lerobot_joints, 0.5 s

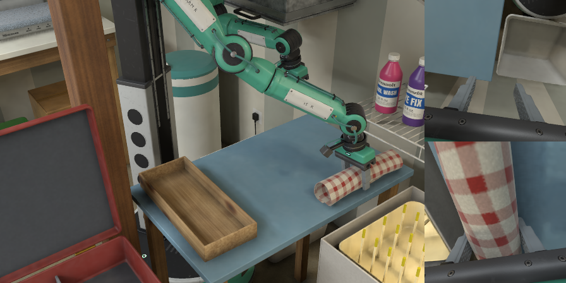R joints 39 -1 -35 28 24 -54 -41, 679 -130 818, 15 6 -99, -85 52 -10, 63. L joints -11 6 -20 104 -8 -87 79, 388 190 894, 13 15 -98, -85 52 -3, 60. Torso joints 945. Base. Camera 846 -1329 1690, -40 75 -53, 90 44 -5
{"right_j1.pos": 39.1, "right_j2.pos": -0.6, "right_j3.pos": -34.9, "right_j4.pos": 28.0, "right_j5.pos": 23.9, "right_j6.pos": -54.5, "right_j7.pos": -41.5, "right_grip.pos": 57, "left_j1.pos": -11.1, "left_j2.pos": 6.5, "left_j3.pos": -19.6, "left_j4.pos": 104.0, "left_j5.pos": -8.3, "left_j6.pos": -87.4, "left_j7.pos": 79.4, "left_grip.pos": 54, "t1.pos": 945.0, "forward.pos": 0.0, "left.pos": 0.0, "turn_left.pos": 0.0}

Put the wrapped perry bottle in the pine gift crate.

{"right_j1.pos": 35.1, "right_j2.pos": 2.3, "right_j3.pos": -35.5, "right_j4.pos": 40.4, "right_j5.pos": 22.4, "right_j6.pos": -61.3, "right_j7.pos": -37.6, "right_grip.pos": 48, "left_j1.pos": -11.3, "left_j2.pos": 6.5, "left_j3.pos": -19.6, "left_j4.pos": 104.2, "left_j5.pos": -8.3, "left_j6.pos": -87.4, "left_j7.pos": 79.4, "left_grip.pos": 54, "t1.pos": 945.2, "forward.pos": 0.2, "left.pos": 0.0, "turn_left.pos": 0.0}
